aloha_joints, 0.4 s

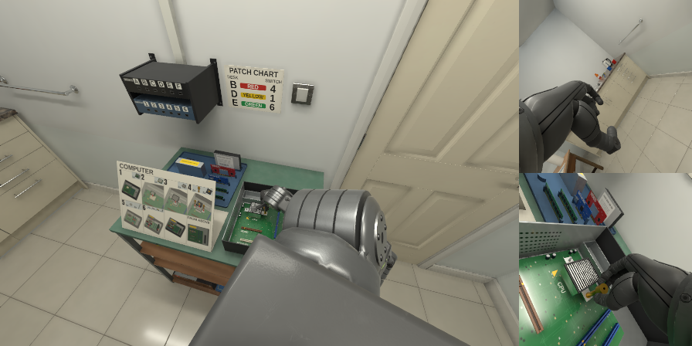R joints -30 24 24 106 8 -56 41, 304 -492 83, -1 0 -100, 68 -74 -1, 15, tips 13 24 104, 20 52 106, 6 53 106, -8 36 47, -18 35 42. L joints 13 53 -8 126 29 -64 26, 530 301 378, 41 8 -91, -90 15 -40, 28, tips 13 -11 91, 13 -67 92, 5 -36 62, -8 -34 55, -18 -33 50. Torso joints 921. Base. Head -60 46. Camera 92 -69 773, 35 -61 -72, -87 -50 0
[0.227, 0.930, -0.141, 2.204, 0.510, -1.123, 0.462, 0.35, 0.013, -0.011, 0.091, 0.013, -0.067, 0.092, 0.005, -0.036, 0.062, -0.008, -0.034, 0.055, -0.018, -0.033, 0.050, -0.524, 0.413, 0.421, 1.854, 0.145, -0.978, 0.715, 0.19, 0.013, 0.024, 0.104, 0.020, 0.052, 0.106, 0.006, 0.053, 0.106, -0.008, 0.036, 0.047, -0.018, 0.035, 0.042, 0.921, 0.000, 0.000, 0.000, -1.051, 0.799]

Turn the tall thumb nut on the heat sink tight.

[0.229, 0.929, -0.143, 2.201, 0.510, -1.122, 0.460, 0.35, 0.013, -0.011, 0.091, 0.013, -0.067, 0.092, 0.005, -0.036, 0.062, -0.008, -0.034, 0.055, -0.018, -0.033, 0.050, -0.843, 1.071, 0.172, 1.684, 0.998, -0.295, 0.088, 0.26, 0.013, 0.023, 0.104, 0.019, 0.056, 0.105, 0.006, 0.056, 0.105, -0.008, 0.035, 0.048, -0.018, 0.035, 0.043, 0.921, 0.000, 0.000, 0.000, -1.049, 0.799]
